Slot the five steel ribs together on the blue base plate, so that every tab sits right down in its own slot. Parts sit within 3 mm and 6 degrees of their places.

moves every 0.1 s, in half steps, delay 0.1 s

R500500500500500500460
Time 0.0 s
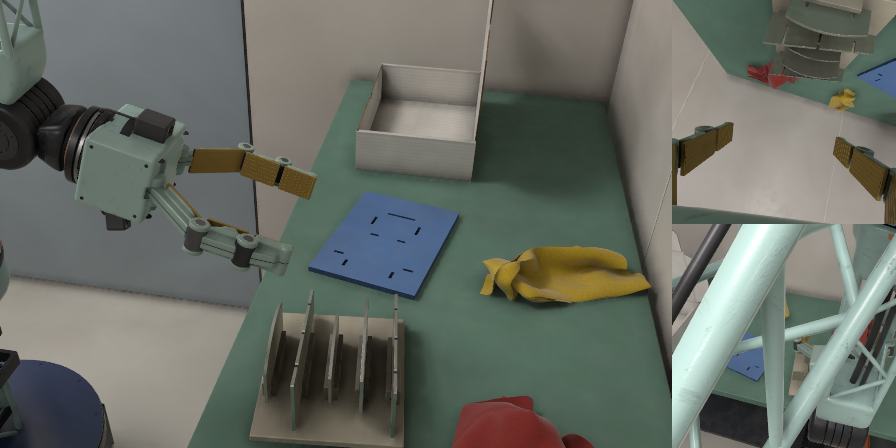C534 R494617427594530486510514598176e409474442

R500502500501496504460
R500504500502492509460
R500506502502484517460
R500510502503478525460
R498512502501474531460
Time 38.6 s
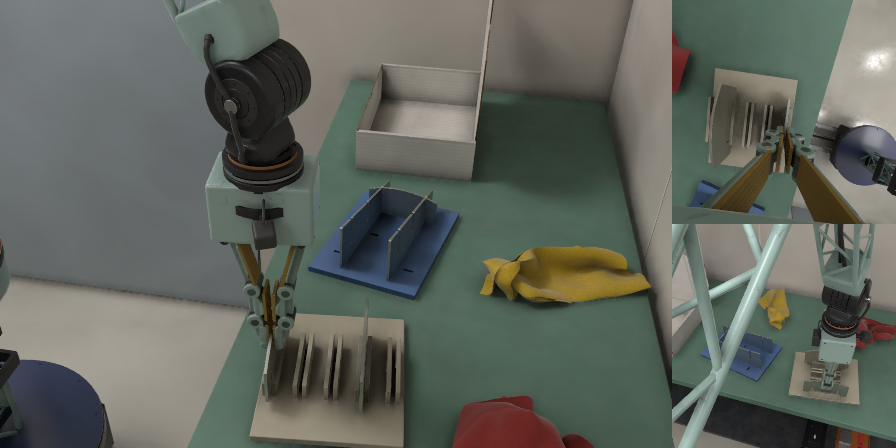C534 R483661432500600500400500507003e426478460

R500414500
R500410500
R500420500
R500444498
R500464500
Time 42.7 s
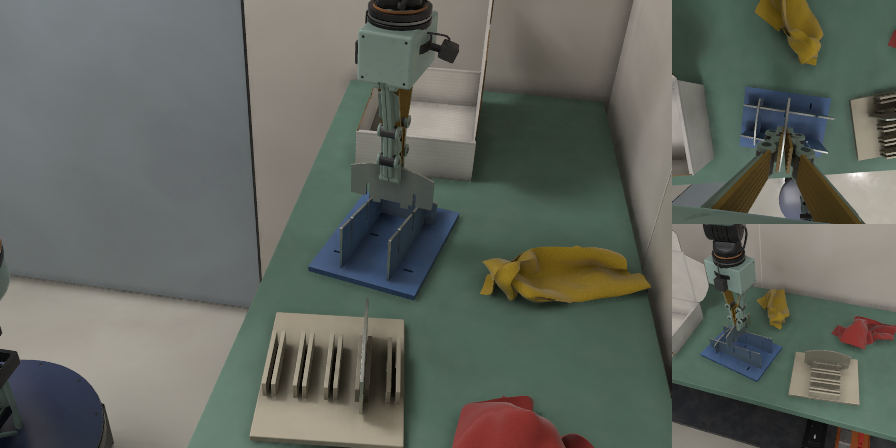C534 R525647508501600501460501408003e441480510

R500530502
R500532502
R500534500
R498536500
R500536500500500500500
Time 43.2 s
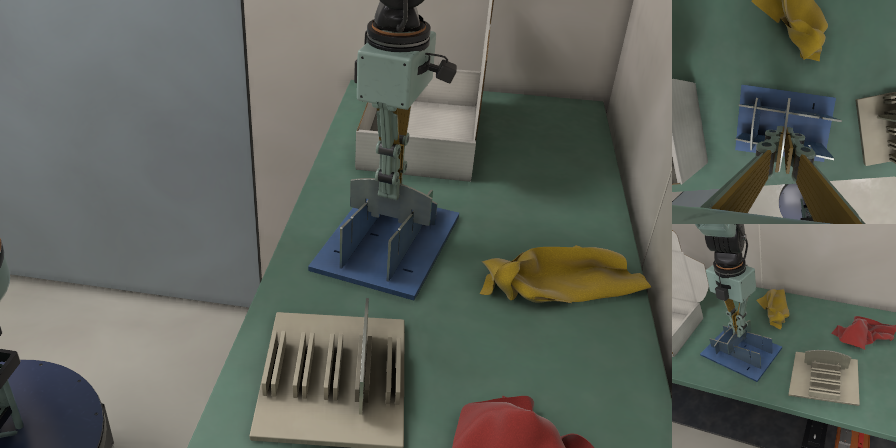C534 R525656508501600501460501408003e445485510

R500534498
R500530498
R498518500
R500506500
R500500500
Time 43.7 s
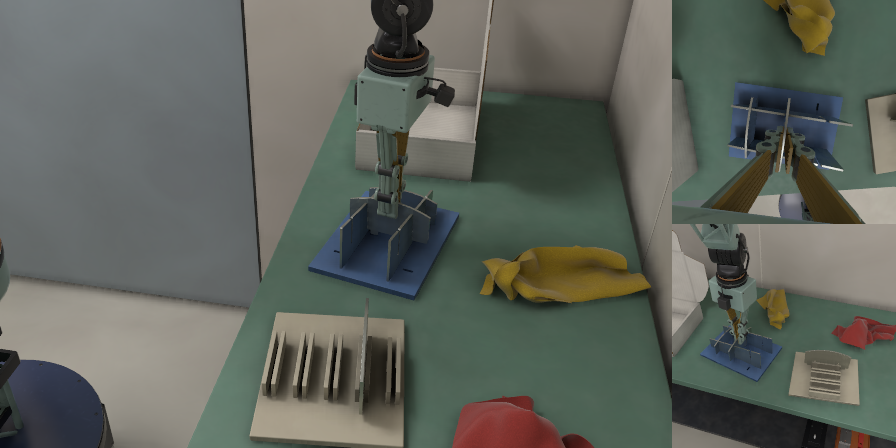C534 R525663508500600501460501408003e448489509

R502498502
R502500502
R502500502
hold
R500500502
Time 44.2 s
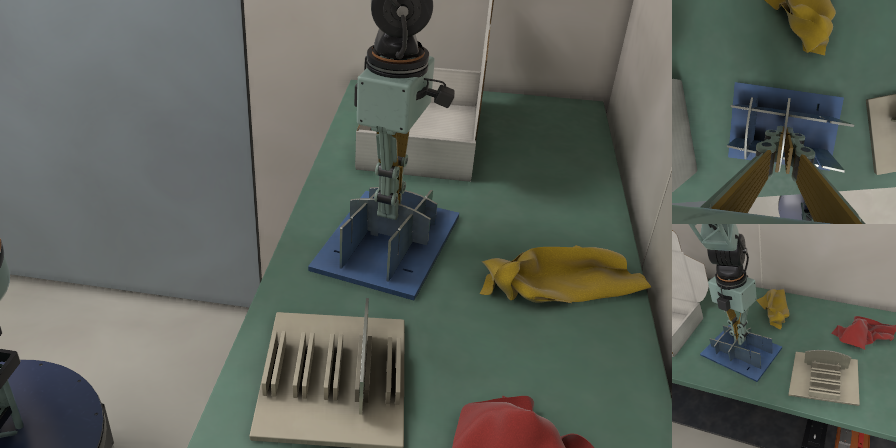C534 R525664508500600500460500408003e449489510

hold
hold
hold
R500504500
R498506498
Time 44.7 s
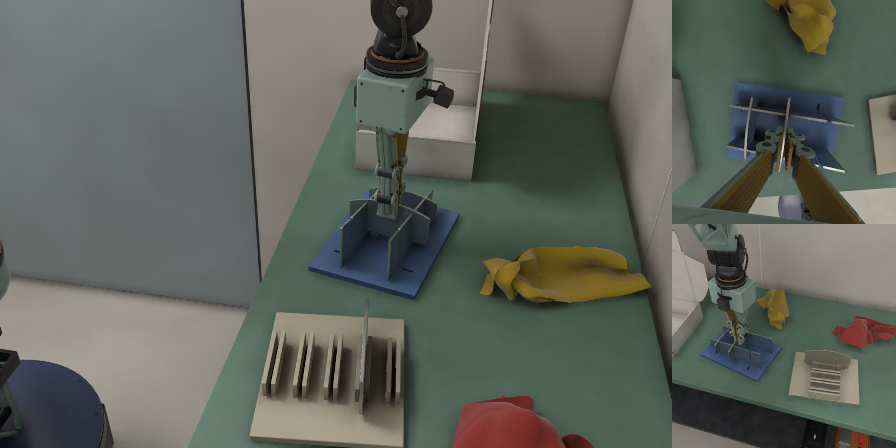C534 R525664508501600500460500408003e449489510

R498508498
R498504498
R500502500
hold
hold
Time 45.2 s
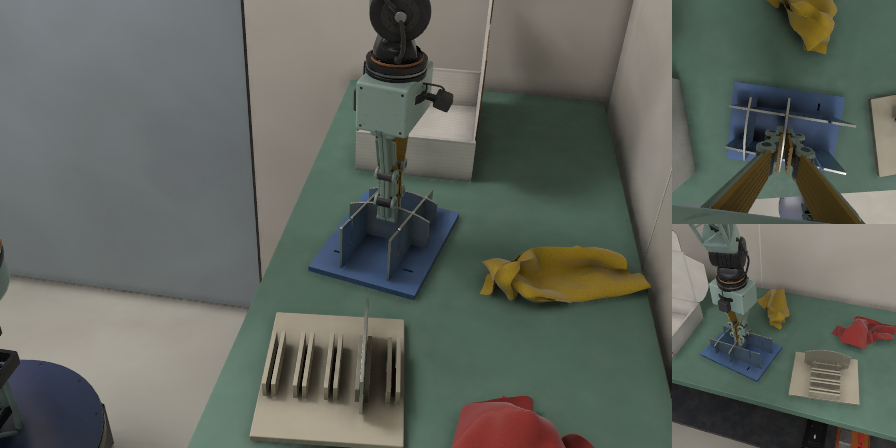C534 R525665508501600501460501408003e449490510

hold
R500504500500500500510
hold
hold
hold
hold
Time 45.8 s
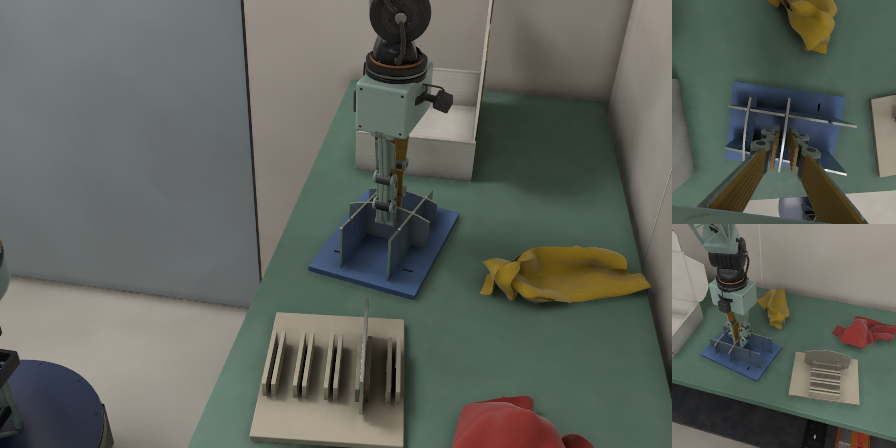C534 R525666508501600501460501408016e449490510

hold
R500478500
R498452498
R496422489500506500500
R497410475500512500500
R492434447500524502500
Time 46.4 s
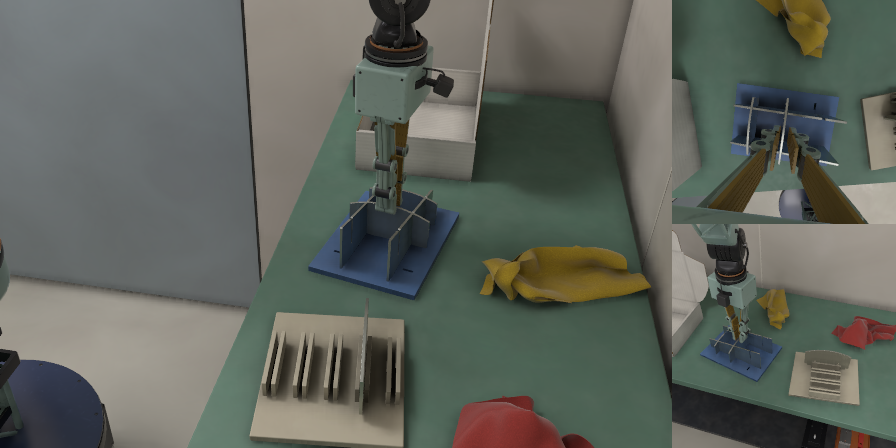C534 R524654507501600500458501409016e442482508

R489470424502534502500
R488498409502540502500
R486502407500540502500
R485502411500540502500
R485504411498540502500
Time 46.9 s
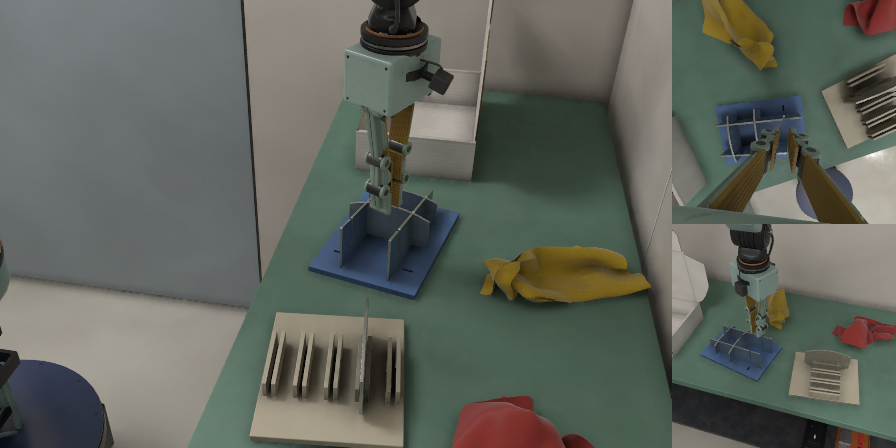C534 R521648486501600501432501427016e439480495

R486500409498540500500
R485500411498540500500
R485502411498540500500
R485502411498540502500
R485502411498540502500
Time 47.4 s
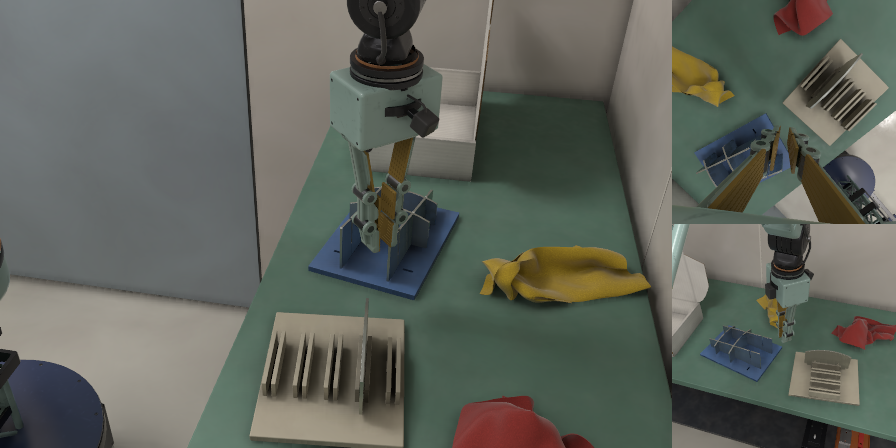C534 R518648465501600501412501453016e437480484

R485502411498540502500
R485502411498540500500
R485502411496540499500
R486502419496536501500
R489502430498532502500
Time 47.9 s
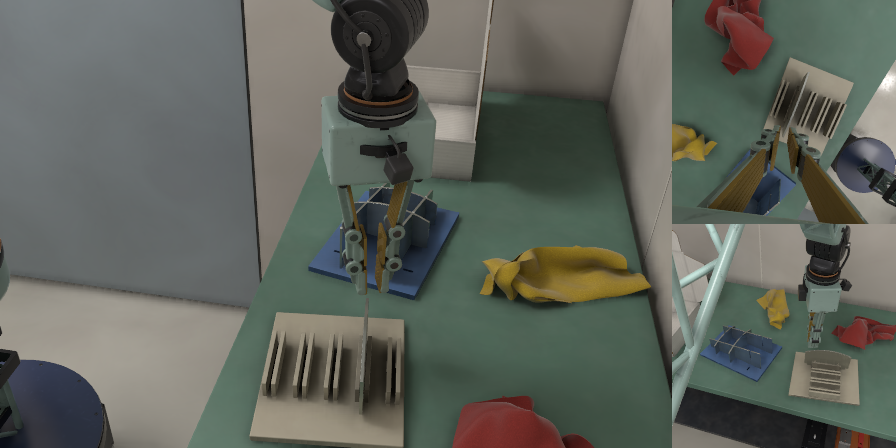C534 R514649440501600501400501492016e435483468

R493502447498524500500
R495500466498514500500
R497500487498506500500
hold
hold
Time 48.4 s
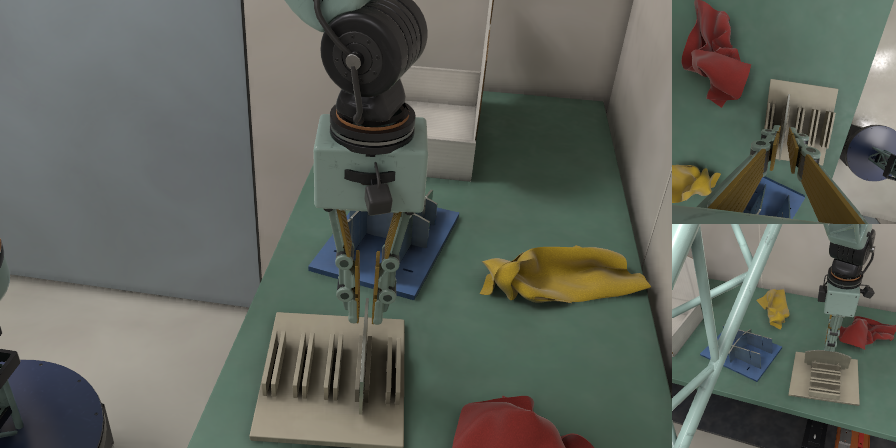C534 R513649430501600501400501507016e434484463

hold
R500514500498500502500
R500530500
R502544500
R500546500
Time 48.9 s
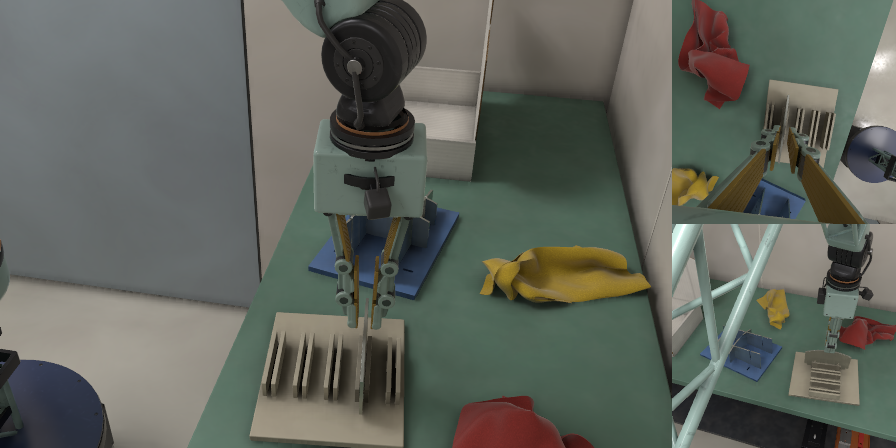C534 R513652430500600500400500507016e435485463

R500538500
R500526500
R500510500
hold
hold
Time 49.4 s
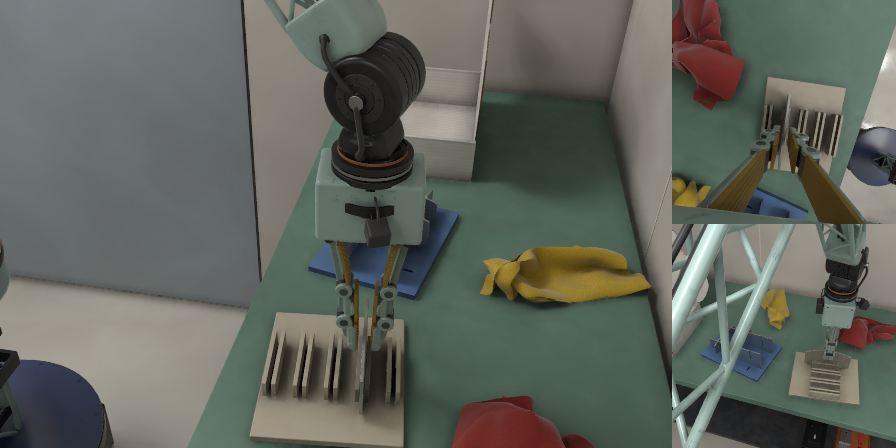C534 R513660430500600500400500507016e439490462

R500500500500500498484
hold
R500500500500500500500
hold
hold
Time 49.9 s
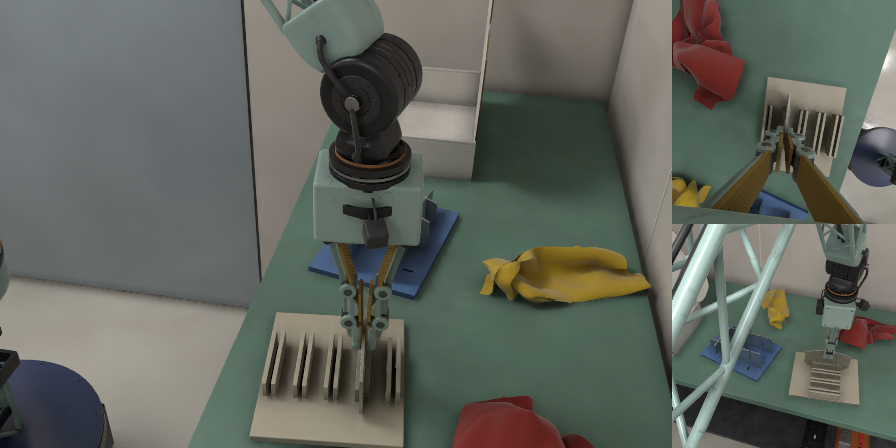C534 R513660430501600500400501507003e438490462

hold
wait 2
R500486500
R500472500
R500454500
R500446500
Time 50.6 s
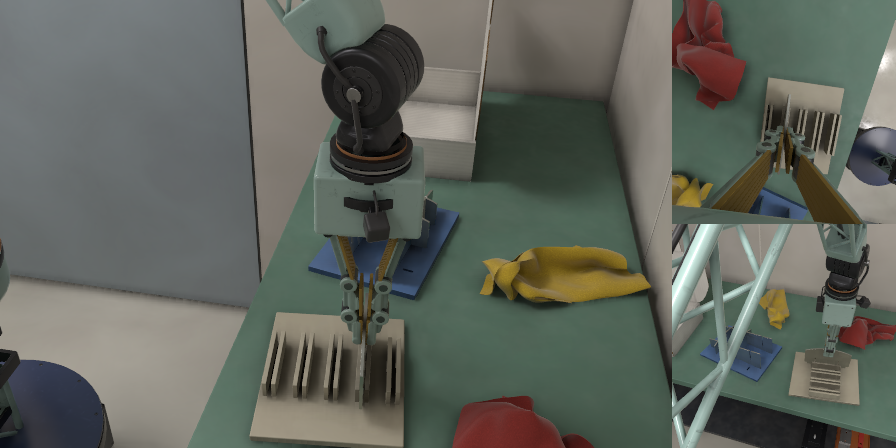C534 R513656430501600500400501507003e436487463

R500454500
R500470500
hold
R500494500
hold
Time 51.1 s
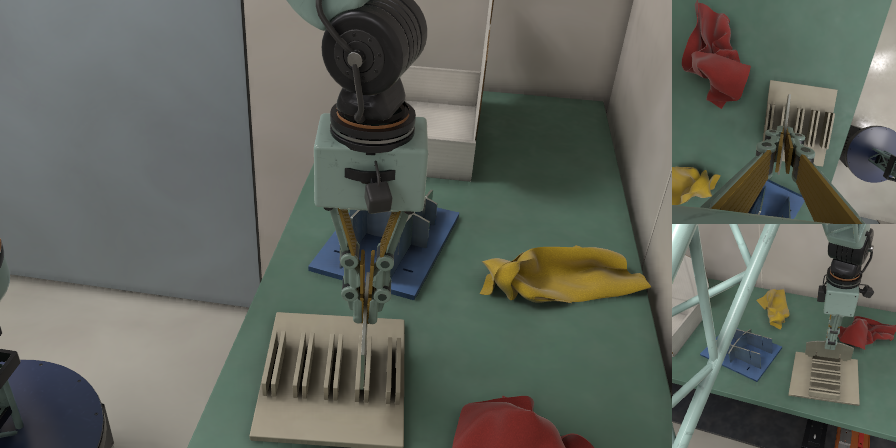C534 R513649430500600500400500507003e434484464

hold
R501478506500498500500
R501460513500492500500
R503448533500480500500
R505454552500470500500
R505464567500464502500
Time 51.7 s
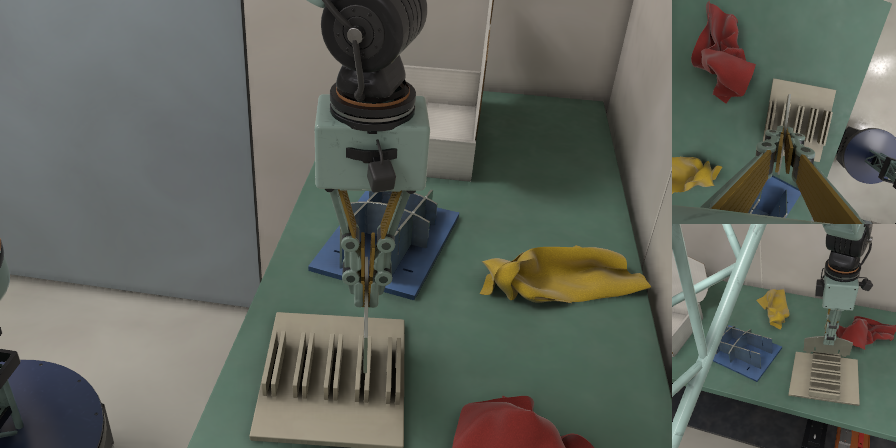C534 R513642434501600500400501498003e430478469

R507474569500462502500
R507488567502462502500
R505492567502462500500
R506496565502464500500
R505498567502464500500
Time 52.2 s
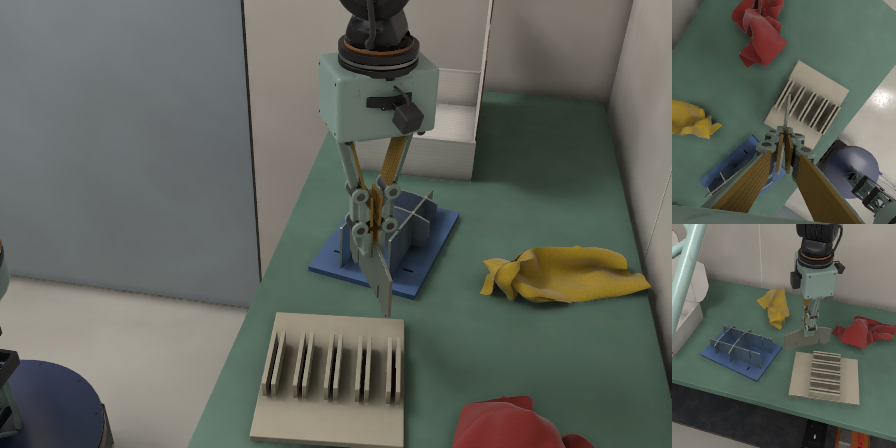C534 R515637452500600499407500464003e430474480

R507498567502462500500
R507498567502462500500
R505496567502462500500
R505498567502462500500
R505498567502462500500
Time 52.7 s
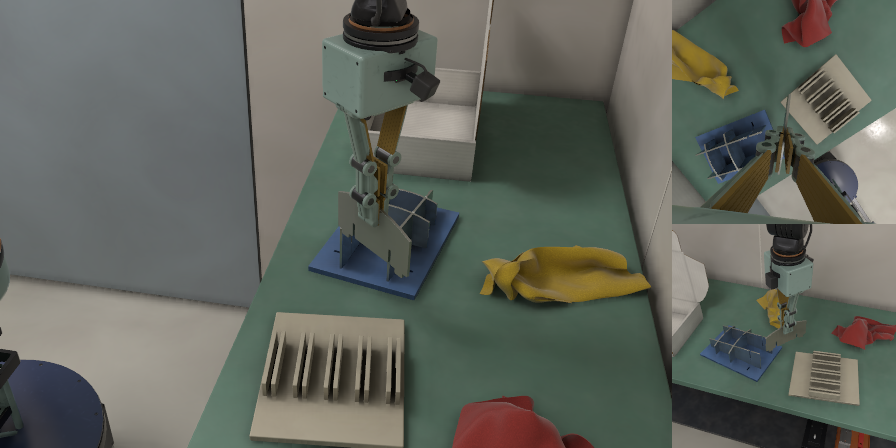C534 R516637470500600499425500434003e431473490

R507498567500462500500
R507500567502464500500
R506502565502464500500
R504504556502468500500
R502506546502474500500
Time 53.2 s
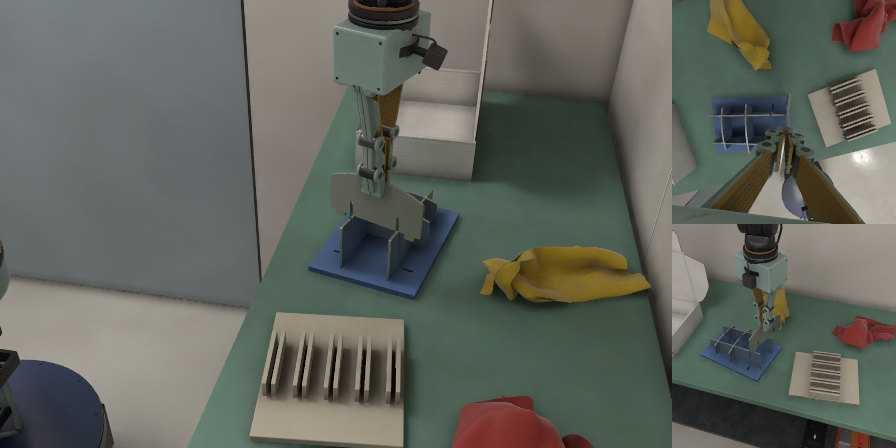C534 R518638487500600499451499413003e433473499

R502508529502484500500
R501512515502492500500
R501508504
hold
hold
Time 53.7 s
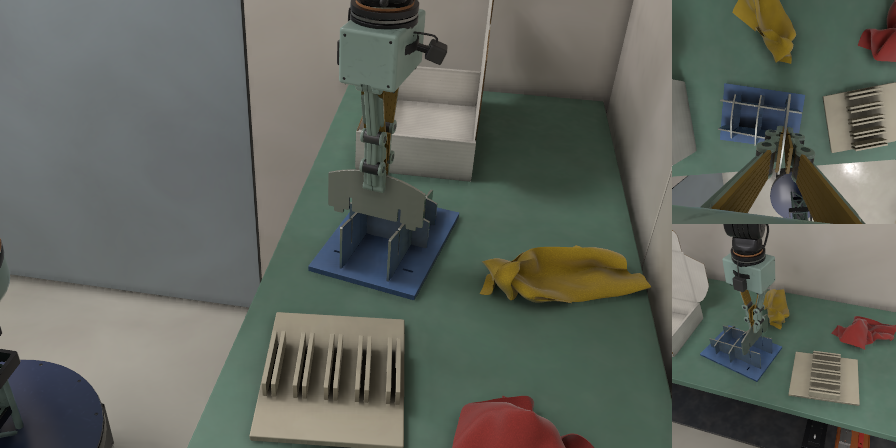C534 R518640492500600500460500408003e434474501

hold
R500506500
R500516500
R500524500
R498526500
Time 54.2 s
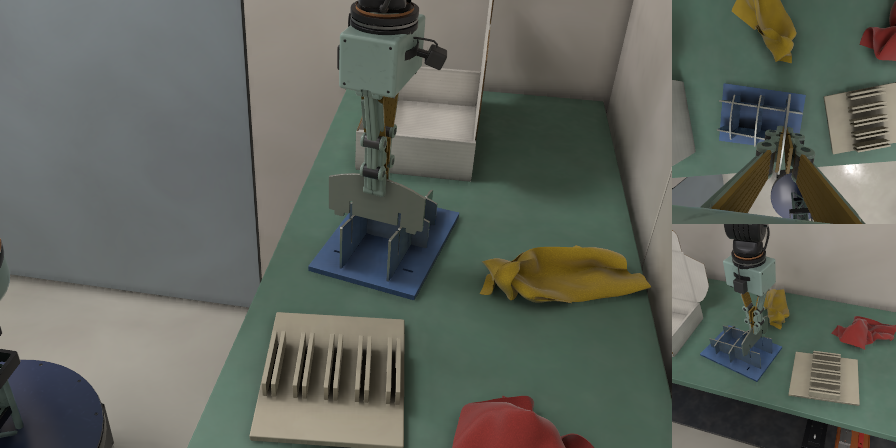C534 R518643492500600500460500408003e436475501

R498528500
R500530500
R500532500
R500534500
R500536500
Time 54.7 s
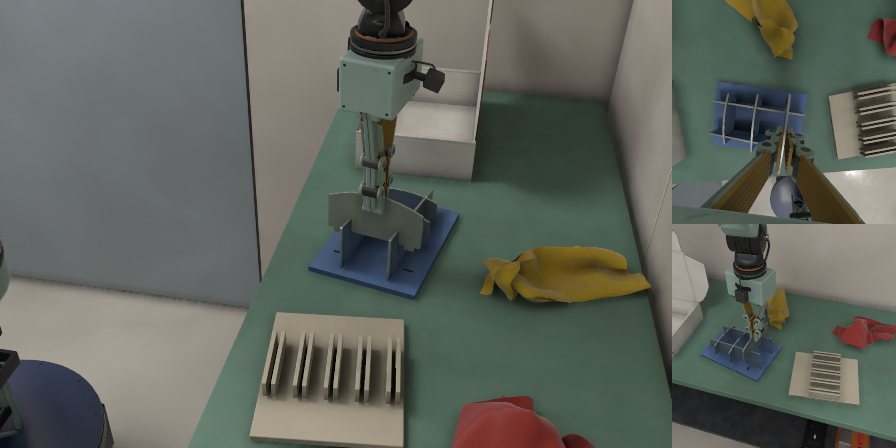C534 R518651492500600500460500408003e439479501

R500536500
R498530500
R498526500
R500514500
R500506500
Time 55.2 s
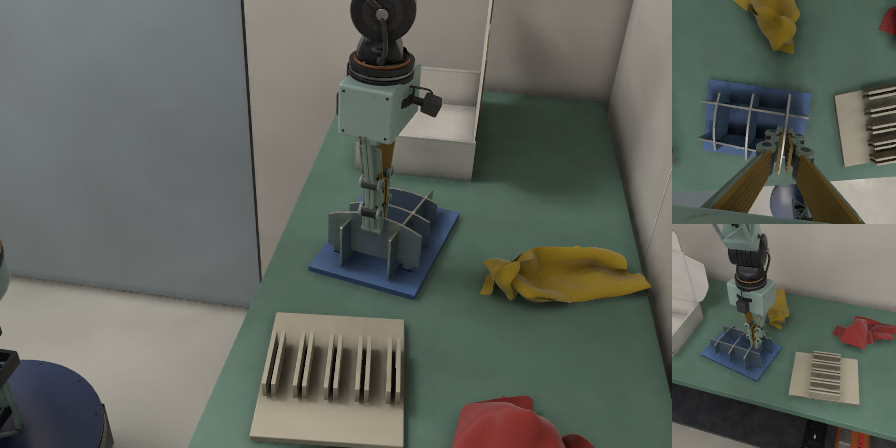C534 R518660492500600500460500408003e444484500

R500500502
R502500502
R502500502
R502498502
R500500502
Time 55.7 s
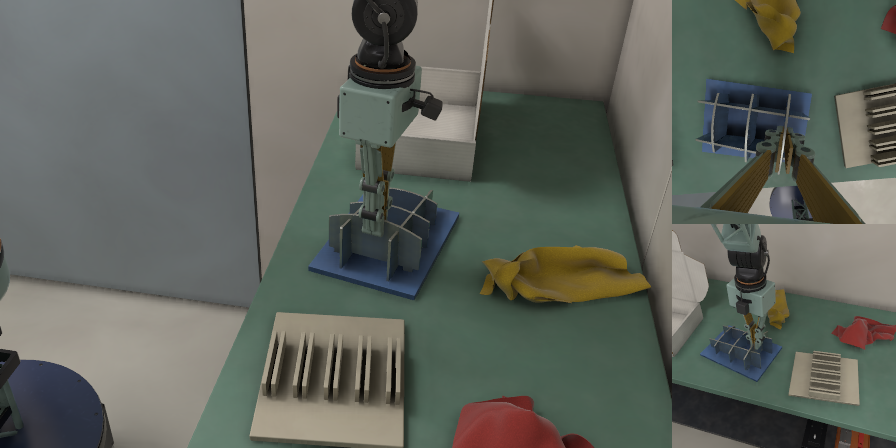C534 R518661492500600499460499408003e444485500

hold
R500500502
hold
hold
R500502500
R498506498
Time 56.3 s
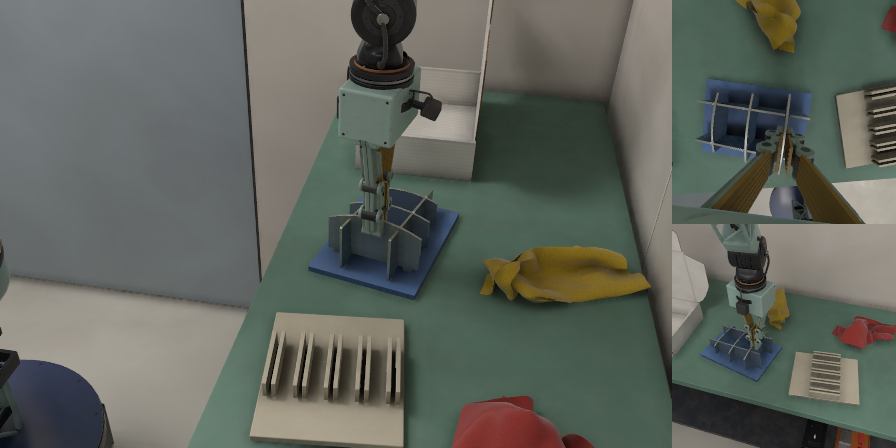C534 R518661492500600500460500408003e445485500

R498508498
R500506500
R500502500
hold
hold
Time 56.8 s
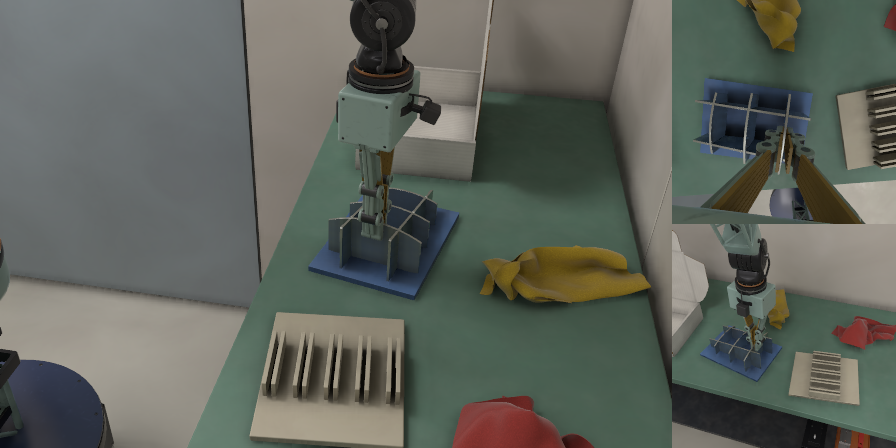C534 R518662492500600500460500408003e445486500

R500504500500500500510
hold
hold
hold
hold
hold
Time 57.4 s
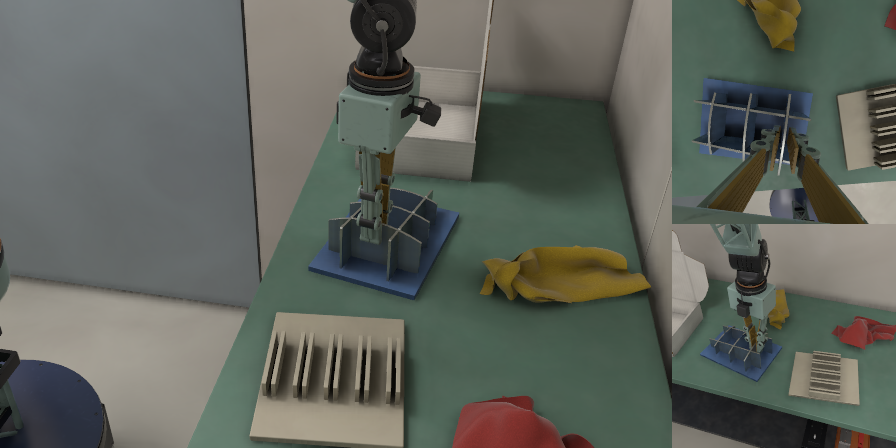C534 R518663492500600500460500408016e445486500

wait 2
R500480500
R498456500500500498524
R494424501499500494500
R489410502498500489500
R479424503499500479500
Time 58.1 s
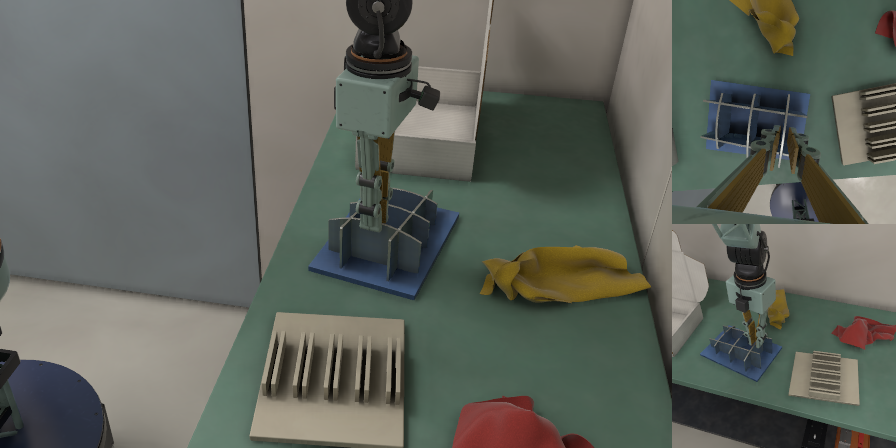C534 R517652492503600499460501408019e436476501

R469454503497500469500
R460474503496500464500
R460474505496500462500
R462476506496500462500
R462478506496500462500
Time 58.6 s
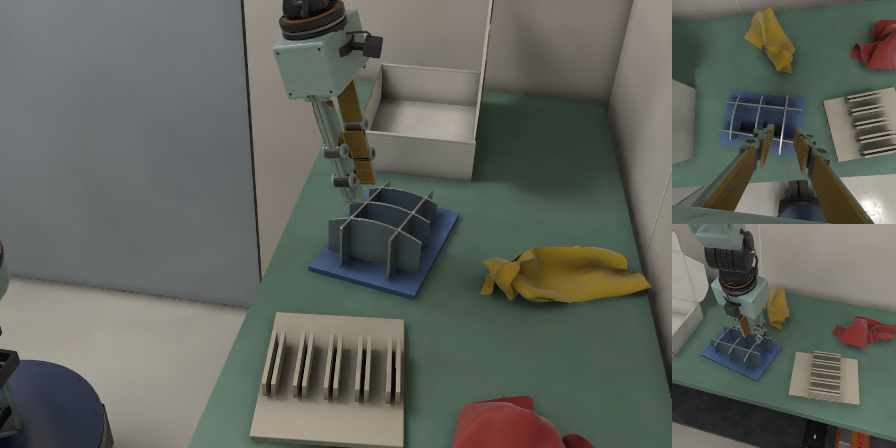C534 R510642493529596497461509408040e421462503

R462478506496500464500
R462476506496500464500
R466478507497500467500
R470482506496500470500
R479490501499500479500
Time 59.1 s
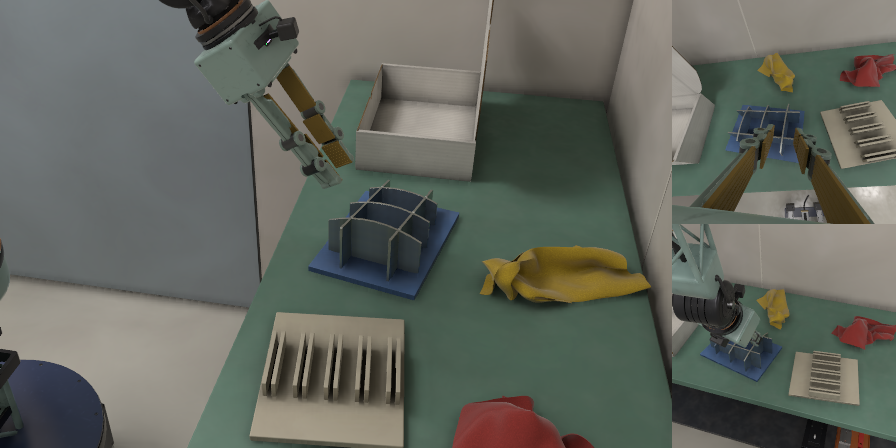C534 R499635494561579493466518408040e412456504

R487494501499500487500
hold
hold
R502502500500500500500
hold
